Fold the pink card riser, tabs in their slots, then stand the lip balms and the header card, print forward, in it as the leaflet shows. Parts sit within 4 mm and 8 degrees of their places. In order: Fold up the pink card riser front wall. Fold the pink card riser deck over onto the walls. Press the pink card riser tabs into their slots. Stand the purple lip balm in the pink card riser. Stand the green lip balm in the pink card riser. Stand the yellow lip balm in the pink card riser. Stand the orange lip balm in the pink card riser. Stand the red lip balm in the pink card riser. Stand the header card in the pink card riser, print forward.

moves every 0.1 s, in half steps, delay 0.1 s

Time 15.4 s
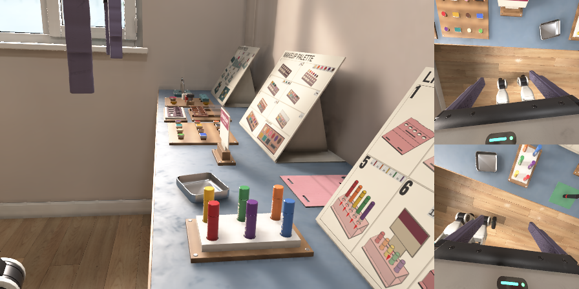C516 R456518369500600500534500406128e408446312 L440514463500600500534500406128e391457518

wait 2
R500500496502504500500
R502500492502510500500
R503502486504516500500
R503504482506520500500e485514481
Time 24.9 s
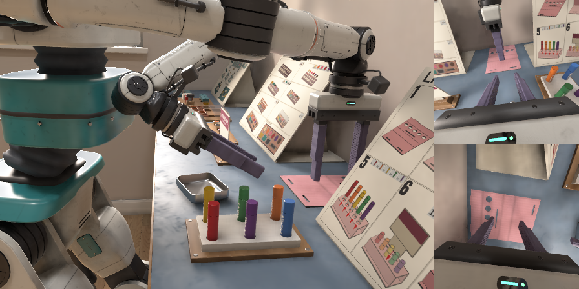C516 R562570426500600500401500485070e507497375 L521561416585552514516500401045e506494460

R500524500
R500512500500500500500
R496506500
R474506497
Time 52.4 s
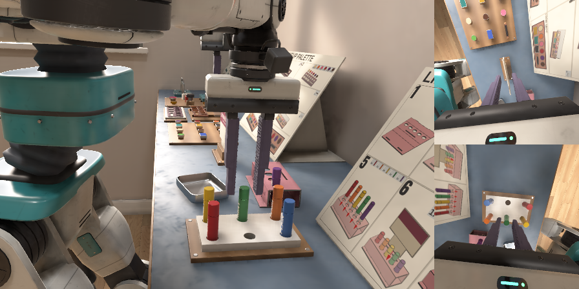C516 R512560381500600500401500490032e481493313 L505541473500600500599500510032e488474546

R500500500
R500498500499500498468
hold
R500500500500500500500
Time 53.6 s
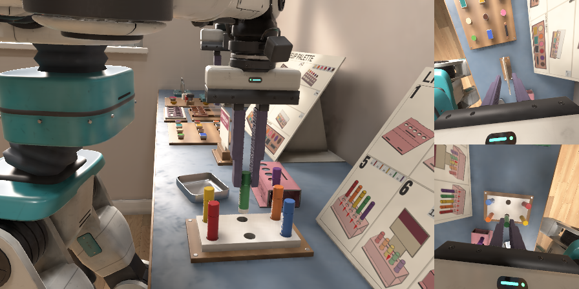C516 R512555381500600500401500490015e482490313 L505541472500600500599500510032e488474546

R530458559
R541490578
R545504587
R544504590e552492582
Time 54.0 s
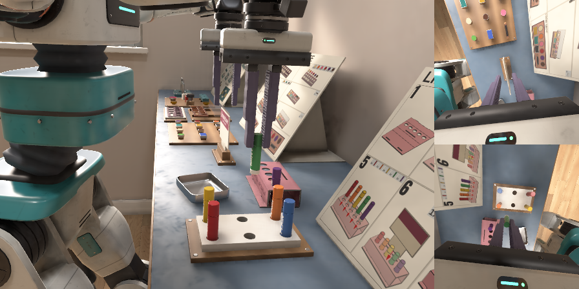C516 R518543393499600499401499490015e492486324 L505541473500600500599500510032e488474546

R544504590
R543510583
R528536551
R510560517
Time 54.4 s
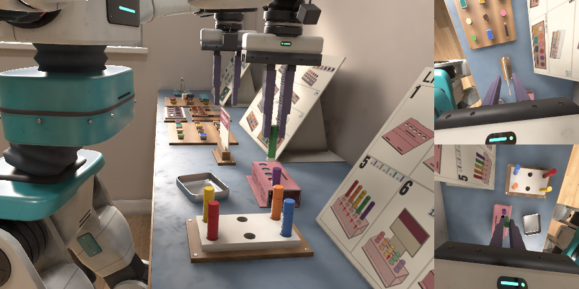C516 R526543410499600499401499490015e502485343 L505541473500600500599500510032e488474546

R502546499
R499518498
R500502500
hold
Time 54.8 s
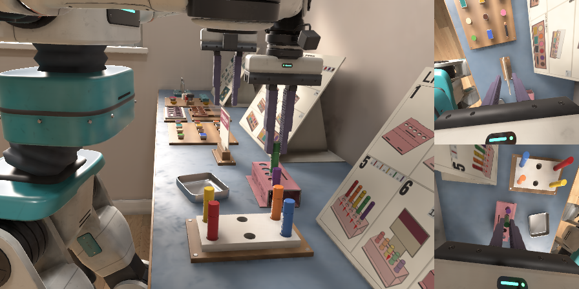C516 R529552414500600500401500490015e503489344 L505541472500600500599500510032e488474546

hold
R500504500
R499510503
R499518503
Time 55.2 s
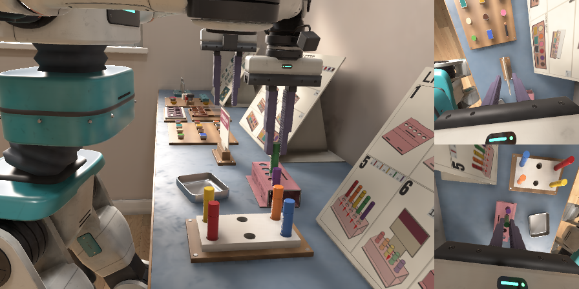C516 R529553414500600500401500490015e503489344 L505541473500600500599500510032e488474546

R500520500
hold
R500504500
hold
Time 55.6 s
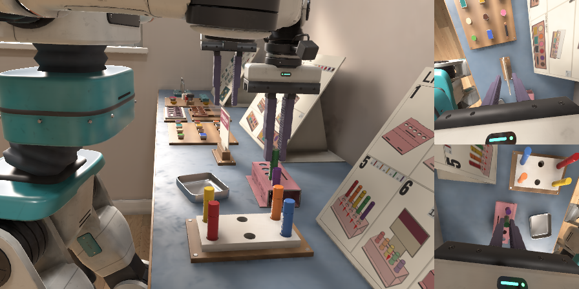C516 R528556415500600500401500490015e503491344 L505541473500600500599500510032e488474546

hold
R500524500
R500544500
R500536500
R500516500502500499517
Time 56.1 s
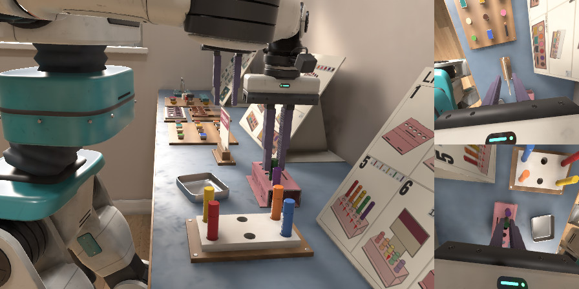C516 R528561415500600500401500490015e503493344 L505541473500600500599500510032e488474546

hold
hold
hold
R500492500
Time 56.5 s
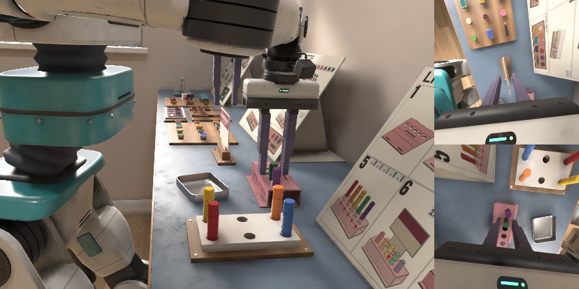C516 R528563415500600500401500490032e502494344 L505541472500600500599500510032e488474546

R495460494
R486430484
R464446461
R444478438
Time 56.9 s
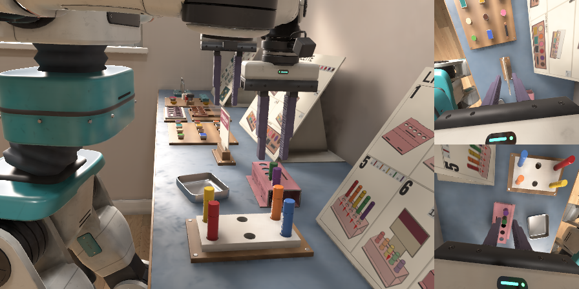C516 R526553412501600501401501490032e502491342 L505541473500600500599500510032e488474546

R434496425
R431502424
R431504424
R431504424
